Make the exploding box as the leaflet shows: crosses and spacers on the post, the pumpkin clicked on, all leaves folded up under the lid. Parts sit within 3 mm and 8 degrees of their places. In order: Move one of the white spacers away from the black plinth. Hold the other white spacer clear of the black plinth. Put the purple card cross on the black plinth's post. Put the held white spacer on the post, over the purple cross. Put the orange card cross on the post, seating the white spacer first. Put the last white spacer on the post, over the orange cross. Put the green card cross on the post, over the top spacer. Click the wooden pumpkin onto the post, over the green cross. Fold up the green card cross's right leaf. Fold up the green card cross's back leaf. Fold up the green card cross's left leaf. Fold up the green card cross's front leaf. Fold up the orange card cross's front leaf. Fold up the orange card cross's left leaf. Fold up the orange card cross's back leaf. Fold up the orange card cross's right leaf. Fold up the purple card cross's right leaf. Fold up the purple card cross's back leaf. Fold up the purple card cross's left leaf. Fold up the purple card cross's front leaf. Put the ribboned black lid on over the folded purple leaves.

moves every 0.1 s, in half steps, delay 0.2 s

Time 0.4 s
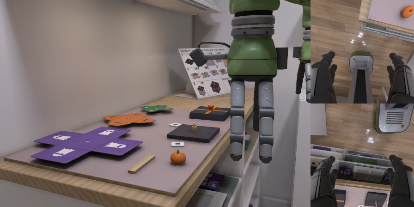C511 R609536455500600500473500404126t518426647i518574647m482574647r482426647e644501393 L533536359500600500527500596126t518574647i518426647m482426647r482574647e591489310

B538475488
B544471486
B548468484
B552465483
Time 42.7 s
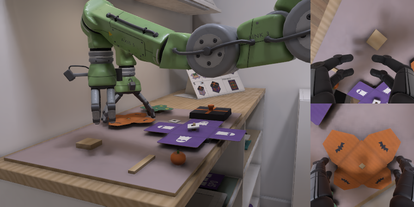C511 R473561501500600500405500467126t518416641i518586640m482585641r482415640e547503475 L465547429500600500485500599038t519527631i518473631m482473631r482527631e528503388

Rt500503501i500495503m500495503r500504502
Rt500497498i500499500m500499500r500504502
Rt500500499i500496501m500496501r500502501
Rt500501500
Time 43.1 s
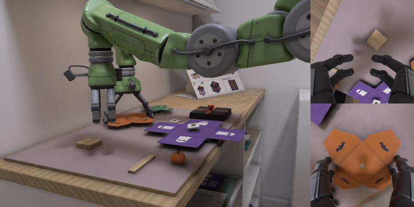C511 R473561501500600500405500467126t518420643i518581643m482579644r482419642e547503475 L465547429500600500485500599038t519527631i518473631m482473631r482527631e528503388

Rt500501501i500496502m500496502r500502501
R503490500i500497502r500503502
R503478500
R502462499i500498501m500498501r500503501
R503450498t500502501i500498501m500498501r500502501
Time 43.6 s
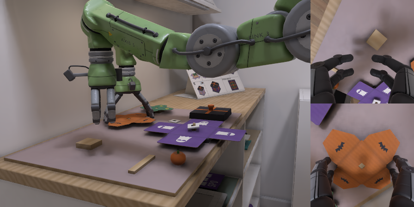C511 R473560501500600500405500467126t518419643i518580643m482578644r482418642e547503475 L465547429500600500485500599038t519527631i518473631m482473631r482527631e528503388

R503452498i500498501m500498501r500502501
R502466499t500505503i500497502m500497501r500503502
Rt500505503m500495501r500504503
Rt500505502i500497502m500493501r500504502
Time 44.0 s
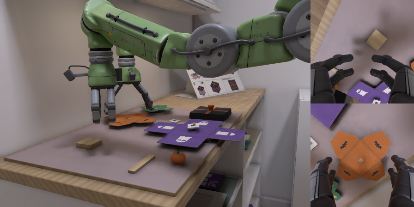C511 R473552501499600500405500468126t518421644i518577645m482575646r482422644e547500475 L465547429500600500485500599038t519527631i518473631m482473631r482527631e528503388

R503500500t500504501i500496501r500506501
Rt500504500i500495500m500495500r500506500
Ri500495500m500496500r500505500
Rt500504500i500495500m500496500r500505500
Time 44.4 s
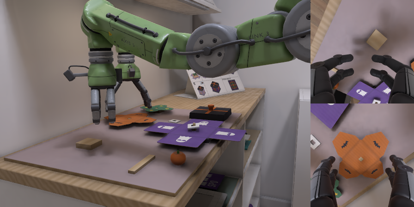C511 R473550501500600500405500467126t518427647i518574647m482568647r482427647e546499476 L465547429500600500485500599038t519527631i518473631m482473631r482527631e528503388

Rt500504500i500495500m500496500r500505500
Rt500504500i500495500m500496500r500505500
R502498499t500504500i500496500m500496500r500504500
Rt500503500i500495500m500496500r500504500
Rt500504500i500496500m500496500r500504500
Rt500504500i500496500m500496500r500504500
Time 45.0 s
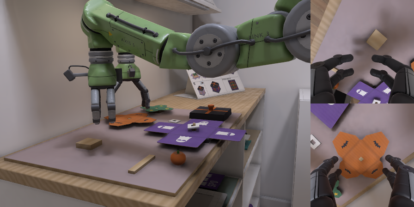C511 R473550501500600500405500468112t518435647i518563647m482560647r482437647e546499476 L465547429500600500485500599038t519527631i518473631m482473631r482527631e528503388

Rt500504500i500495500m500496500r500504500
Rt500504500m500496500r500504500
Rt500503500i500495500m500496500r500505500
Rt500503500i500495500m500496500r500505500
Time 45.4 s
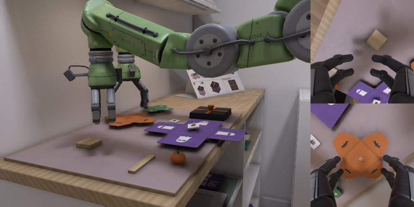C511 R473550501500600500405500467099t518441647i518557647m482554647r482443647e546499476 L465547429500600500485500599038t519527631i518473631m482473631r482527631e528503388

Rt500504500i500495500m500496500r500505500
Rt500504500i500495500m500496500r500505500
Rt500504500i500495500m500496500r500505500
Rt500504500i500495500m500496500r500505500
Rt500504500i500495500m500496500r500505500
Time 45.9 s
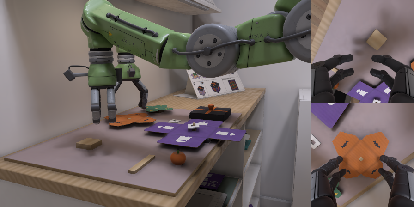C511 R473550501500600500405500467088t518446647i518550647m482549647r482450647e546499476 L465547429500600500485500599038t519527631i518473631m482473631r482527631e528503388

Rt500504500i500495500m500496500r500505500
Rt500504500i500495500m500495500r500505500
Rt500504500i500495500m500495500r500505500
Rt500504500i500495500m500495500r500505500
Rt500504500i500495500m500495500r500505500
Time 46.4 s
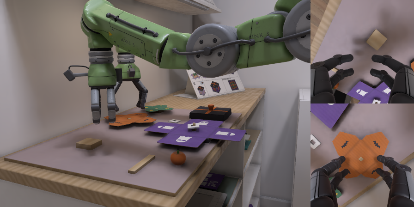C511 R473550501500600500405500467073t518453647i518542647m482542647r482458647e546499476 L465547429500600500485500599038t519527631i518473631m482473631r482527631e528503388

Rt500504500i500495500m500495500r500505500
Rt500505500i500495500m500495500r500505500
Rt500505500i500495500m500495500r500505500
Rt500505500i500495500m500495500r500505500
Rt500505500i500495500m500495500r500505500
Rt500505500i500495500m500495500r500505500
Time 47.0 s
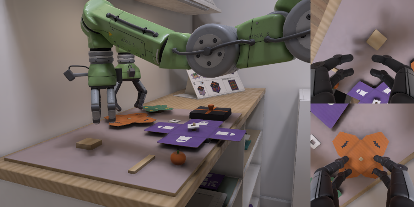C511 R473550501500600500405500467058t518461647i518535647m482535647r482465647e546499476 L465547429500600500485500599038t519527631i518473631m482473631r482527631e528503388

Rt500505500i500495500m500495500r500505500
Rt500505500i500495500m500494500r500505500
Rt500505500i500495500m500494500r500505500
Rt500505500i500495500m500494500r500505500
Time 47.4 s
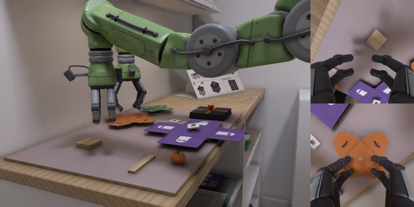C511 R473550501500600500405500467046t518467647i518529647m482529647r482471647e546499476 L465547429500600500485500599038t519527631i518473631m482473631r482527631e528503388

Rt500505500i500495500m500494500r500505500
Rt500506500i500495500m500494500r500505500
Rt500505500i500495500m500494500r500505500
Rt500506500i500495500m500494500r500505500
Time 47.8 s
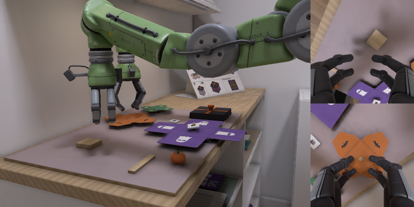C511 R473550501500600500405500467034t518473647i518523647m482522647r482477647e546499476 L465547429500600500485500599038t519527631i518473631m482473631r482527631e528503388

Rt500506500i500495500m500494500r500505500
Rt500505500i500495500m500494500r500505500
Rt500505500i500495500m500494500r500505500
Rt500505500i500495500m500494500r500505500
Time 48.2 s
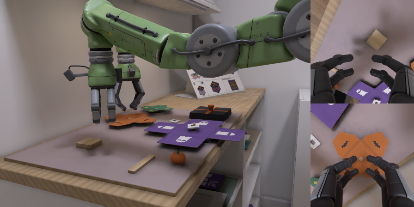C511 R473550501500600500405500467020t518481647i518517647m482515647r482483647e546499476 L465547429500600500485500599038t519527631i518473631m482473631r482527631e528503388

Rt500505500i500495500m500494500r500505500
Rt500505500i500495500m500494500r500505500
Rt500505500i500495500m500495500r500506500
Rt500505500i500495500r500506500
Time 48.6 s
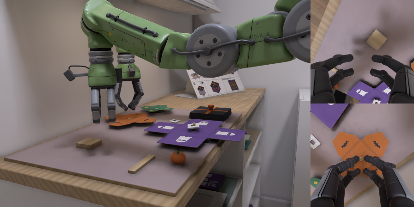C511 R473550501500600500405500467009t518487647i518512647m482508647r482488647e546499476 L465547429500600500485500599038t519527631i518473631m482473631r482527631e528503388

Rt500497500i500504500m500508500r500496500
Rt500490500i500511500m500514500r500489500
Rt500487500i500517500m500516499r500483500
Rt500486500i500519500m500519500r500481500
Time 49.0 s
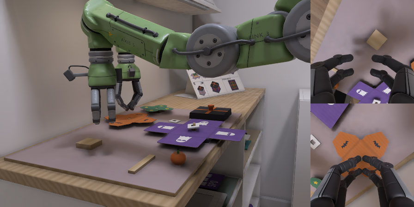C511 R473550501500600500405500467005t518489647i518510647m482509647r482490647e546499476 L465547429500600500485500599038t519527631i518473631m482473631r482527631e528503388

Rt500484500i500519500m500519500r500481500
Rt500482500i500519500m500520500r500481500
Rt500480499i500519499m500519499r500481499
Rt500480499i500519499m500519499r500481499
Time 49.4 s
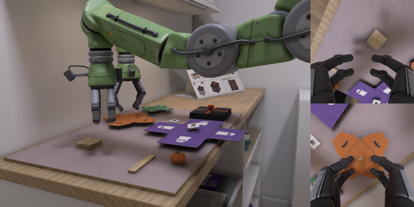C511 R473550501500600500405500467045t518470647i518531647m482531647r482468647e546499476 L465547429500600500485500599038t519527631i518473631m482473631r482527631e528503388

Rt500482500i500519500m500519500r500482500
Rt500482500i500518500m500519500r500482500
Rt500483500i500514500m500518500r500485500
Rt500484500i500518499m500514500r500482499
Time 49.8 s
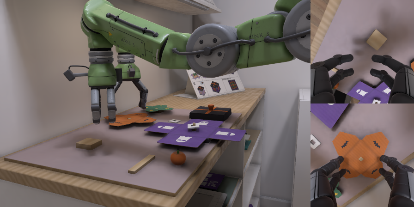C511 R473550501500600500405500467093t518445647i518555647m482554647r482446647e546499476 L465547429500600500485500599038t519527631i518473631m482473631r482527631e528503388

Rt500484497i500519496m500518496r500482496
Rt500484493i500519492m500518492r500481492
Rt500483489i500518489m500519488r500482488
Rt500482486i500519487m500520487r500480487
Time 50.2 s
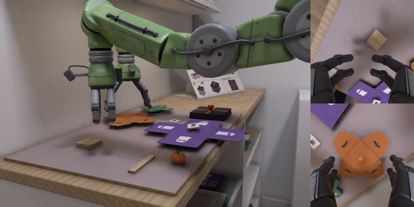C511 R473550501500600500405500467126t518424645i518577645m482576645r482424645e546499476 L465547429500600500485500599038t519527631i518473631m482473631r482527631e528503388

Rt500483487i500518488m500518488r500482488
hold
hold
hold
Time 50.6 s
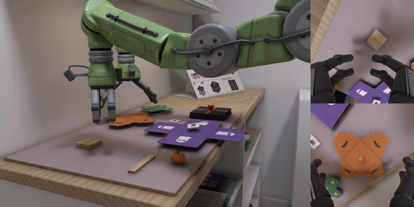C511 R473550501500600500405500467126t518401629i518599631m482599631r482401631e546499476 L465547429500600500485500599038t519527631i518473631m482473631r482527631e528503388

R504512499t500504503i500494503m500494503r500506503
R506526501500502500500t500510508i500488507m500488507r500512507
R507538502500504500500t500511509i500487508m500487508r500513508
R507542502500504500500t500507505i500495503m500495503r500505503
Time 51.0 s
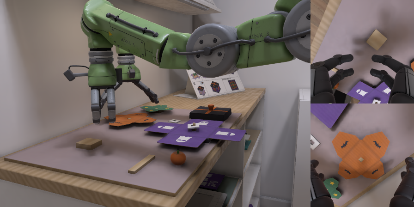C511 R474552501500600500405500468126t518401629i518597632m482597632r482403632e546500476 L465547429500600500485500599038t519527631i518473631m482473631r482527631e528503388

R506538501t500506504i500495504m500496503r500505504
R504526499t500502501i500498501m500498501r500502501
R502512499
R502504499t500502501i500499501m500499501r500501501
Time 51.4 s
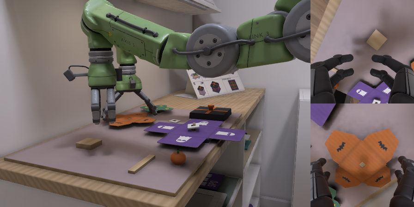C511 R474560501500600500405500470126t518412637i518588637m482588637r482412637e547503476 L465547429500600500485500599038t519527631i518473631m482473631r482527631e528503388

Rt500500501i500498501m500499501r500502501
Rt500499500
Rt500502502i500497502m500497502r500503502
Rt500506504i500498502m500496503r500502502
Ri500498502r500502502
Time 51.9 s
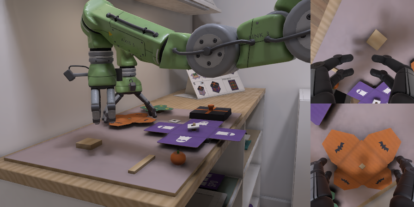C511 R474562501500600500405500470126t518412638i518585639m482586639r482414639e547504476 L465547429500600500485500599038t519527631i518473631m482473631r482527631e528503388

Rt500505503i500497503m500496503r500503503
Rt500504502i500496503m500495503r500504503
Rt500503502i500495503m500495503r500505503
Rt500503502i500493504m500495503r500507504
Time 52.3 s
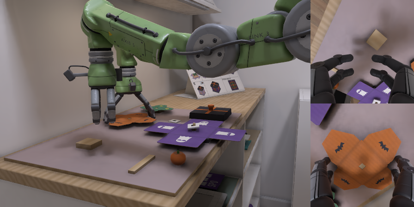C511 R474562501500600500405500470126t518418642i518583642m482582642r482417641e547504476 L465547429500600500485500599038t519527631i518473631m482473631r482527631e528503388

Rt500499500i500496502m500498501r500504502
R503498498m500498501
R503490498t500500499
R503478500i500496501
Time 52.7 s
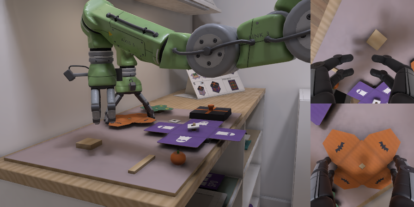C511 R474561501500600500405500470126t518419643i518581643m482580643r482419643e547504476 L465547429500600500485500599038t519527631i518473631m482473631r482527631e528503388

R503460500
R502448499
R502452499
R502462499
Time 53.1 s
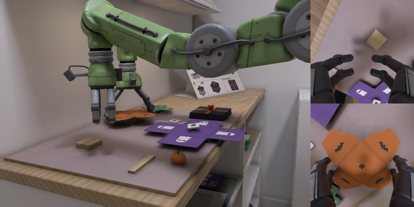C511 R474556501500600500405500470126t518419642i518580643m482580644r482419643e547503476 L465547429500600500485500599038t519527631i518473631m482473631r482527631e528503388

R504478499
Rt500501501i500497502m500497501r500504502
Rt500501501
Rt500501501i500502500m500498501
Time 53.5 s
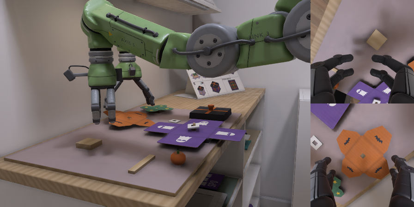C511 R474549501500600500405500470126t518419642i518577644m482579644r482422644e546499476 L465547429500600500485500599038t519527631i518473631m482473631r482527631e528503388

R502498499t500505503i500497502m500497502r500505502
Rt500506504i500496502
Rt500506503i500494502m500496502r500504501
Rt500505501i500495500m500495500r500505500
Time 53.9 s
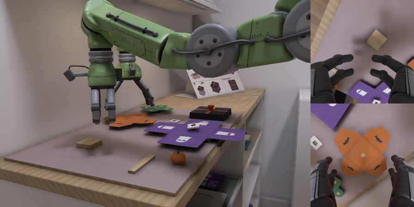C511 R474549501500600500405500470126t518422644i518576646m482576646r482426646e546499476 L465547429500600500485500599038t519527631i518473631m482473631r482527631e528503388

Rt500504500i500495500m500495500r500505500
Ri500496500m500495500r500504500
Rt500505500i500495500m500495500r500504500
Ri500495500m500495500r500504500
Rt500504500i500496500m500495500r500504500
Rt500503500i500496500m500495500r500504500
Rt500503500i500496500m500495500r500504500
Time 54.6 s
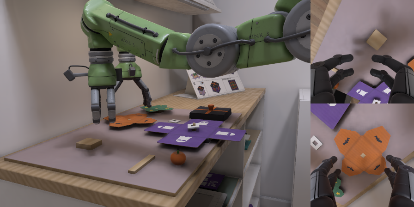C511 R474549501500600500405500470115t518433647i518564647m482564647r482436647e546499476 L465547429500600500485500599038t519527631i518473631m482473631r482527631e528503388

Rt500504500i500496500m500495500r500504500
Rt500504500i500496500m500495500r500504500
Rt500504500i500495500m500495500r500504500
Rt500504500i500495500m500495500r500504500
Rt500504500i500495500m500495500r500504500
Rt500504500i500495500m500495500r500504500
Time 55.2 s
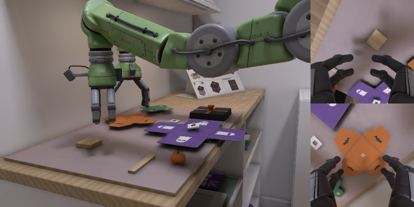C511 R474549501500600500405500470099t518441647i518556647m482555647r482444647e546499476 L465547429500600500485500599038t519527631i518473631m482473631r482527631e528503388

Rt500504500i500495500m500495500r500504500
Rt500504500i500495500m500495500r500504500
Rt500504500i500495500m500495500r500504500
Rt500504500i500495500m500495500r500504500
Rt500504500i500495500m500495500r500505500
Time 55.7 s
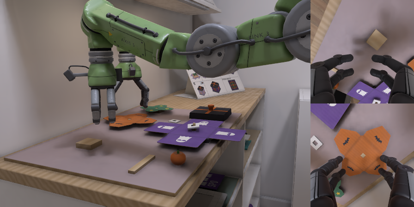C511 R474549501500600500405500470088t518446647i518550647m482549647r482448647e546499476 L465547429500600500485500599038t519527631i518473631m482473631r482527631e528503388

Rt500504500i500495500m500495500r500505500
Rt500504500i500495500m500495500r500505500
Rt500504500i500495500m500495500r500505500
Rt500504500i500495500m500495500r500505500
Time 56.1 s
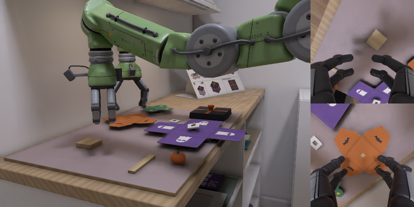C511 R474549501500600500405500470077t518451647i518545647m482543647r482453647e546499476 L465547429500600500485500599038t519527631i518473631m482473631r482527631e528503388

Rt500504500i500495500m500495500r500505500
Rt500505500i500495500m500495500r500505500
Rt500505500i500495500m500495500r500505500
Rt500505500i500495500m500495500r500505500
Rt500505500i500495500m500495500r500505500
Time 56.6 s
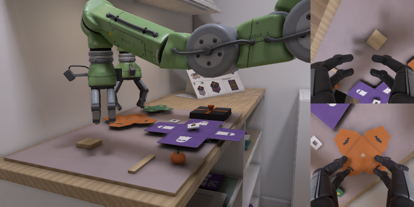C511 R474549501500600500405500470062t518458647i518537647m482536647r482461647e546499476 L465547429500600500485500599038t519527631i518473631m482473631r482527631e528503388

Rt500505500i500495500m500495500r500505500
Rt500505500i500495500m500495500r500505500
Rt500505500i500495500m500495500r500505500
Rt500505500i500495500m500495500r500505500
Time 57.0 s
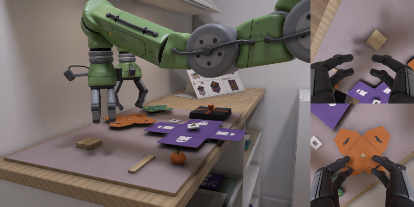C511 R474549501500600500405500470050t518465647i518531647m482530647r482467647e546499476 L465547429500600500485500599038t519527631i518473631m482473631r482527631e528503388

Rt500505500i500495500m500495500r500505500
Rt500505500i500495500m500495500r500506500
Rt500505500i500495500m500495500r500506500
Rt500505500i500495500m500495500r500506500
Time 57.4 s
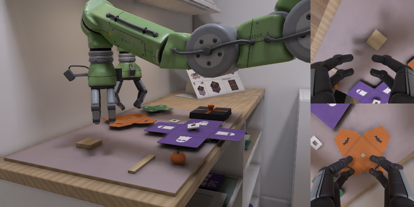C511 R474549501500600500405500470038t518471647i518525647m482524647r482473647e546499476 L465547429500600500485500599038t519527631i518473631m482473631r482527631e528503388

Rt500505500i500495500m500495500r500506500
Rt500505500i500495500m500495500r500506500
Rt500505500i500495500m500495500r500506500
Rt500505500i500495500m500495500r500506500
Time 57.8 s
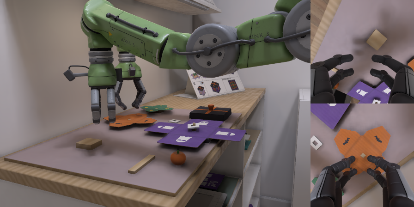C511 R474549501500600500405500470026t518477647i518520647m482518647r482480647e546499476 L465547429500600500485500599038t519527631i518473631m482473631r482527631e528503388

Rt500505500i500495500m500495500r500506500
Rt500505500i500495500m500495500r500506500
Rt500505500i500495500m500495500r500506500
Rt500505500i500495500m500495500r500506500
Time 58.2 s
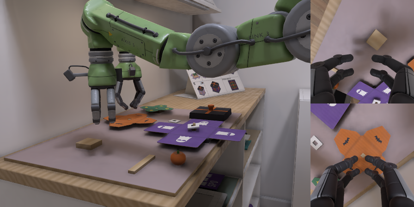C511 R474549501500600500405500470014t518484647i518514647m482513647r482487647e546499476 L465547429500600500485500599038t519527631i518473631m482473631r482527631e528503388

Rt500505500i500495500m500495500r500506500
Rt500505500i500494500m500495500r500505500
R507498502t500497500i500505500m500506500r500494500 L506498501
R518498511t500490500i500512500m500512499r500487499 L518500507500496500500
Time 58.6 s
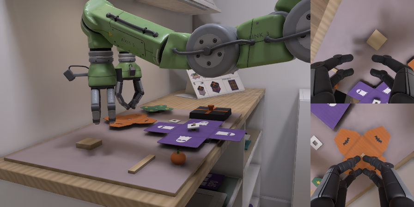C511 R474549501500600500405500470002t518490647i518508647m482507647r482493647e546499476 L465547429500600500485500599038t519527631i518473631m482473631r482527631e528503388

R532496523t500484500i500518500m500517499r500482499 L536500515500492497500
R553494540t500483500i500519500m500519500r500481500 L559500525499486496500
R573494557500498500500t500483500i500519500m500519500r500481500 L579500535500482493500
R591494571t500483500i500519500m500519500r500481500 L599504545500478490500
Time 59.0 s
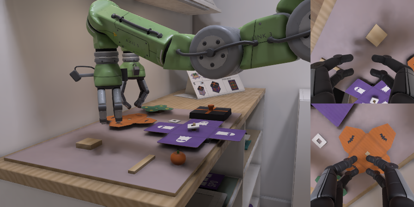C511 R479549505500600500405500470026t518478647i518520647m482520646r482480647e549501477 L470547431502600500481500598038t519527631i518473631m482473631r482527631e530504388

R603494580500498500500t500482500i500519500m500519500r500481500 L611504551500474490500
R605494583499498498500t500482500i500519500m500519500r500481500 L615506553500474490500
R600494580t500482500i500519500m500519500r500481500 L617504555502474489500
R589494571500498497500t500484499i500519499m500519499r500482499 L615506553503472488500
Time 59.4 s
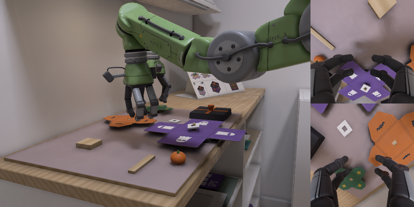C511 R498548520499600500405499468071t518456647i518543647m482543647r482457647e561504481 L491548441507600501464502593038t519527631i518473631m482473631r482527631e539506389

R575496559t500481499i500518499m500518499r500482499 L610506550504474489500
R554496542t500483499i500518499m500518499r500482499 L598504544503478490500
R535496523t500483497i500518496m500518496r500482496 L579502535503482490500
R516496508t500485493i500517492m500517492r500483492 L552502523502486493500
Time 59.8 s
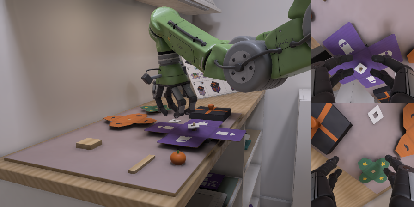C511 R515547534499600500406499467118t518432646i518566647m482566646r482434647e571505485 L515549453513599504448503585038t519527631i518473631m482473631r482527631e546511389

R504498499500498500500t500490494 L531502512502492496500
Rt500493496m500507496 L516500505
Rt500497498 L510498503502498499500
hold
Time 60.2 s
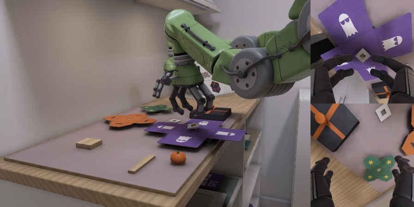C511 R518547537500600500406499466126t518415640i518585640m482585640r482415640e573505486 L525550457516598506440505580038t519527631i518473631m482473631r482527631e549514390

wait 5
R500498497 L500500497
hold
hold
R500498497 L499510496
